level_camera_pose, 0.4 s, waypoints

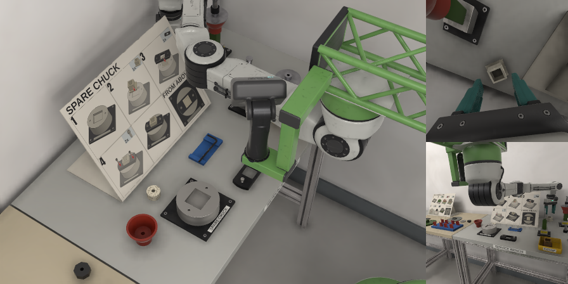R -117 1242 1406, 0 100 0, 5 0 -100, 58. Base. Camera 1320, 0 77 64, 100 0 0
R471811601500600500505500400058 B500500500

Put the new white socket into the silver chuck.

R471821601500600500506500400058
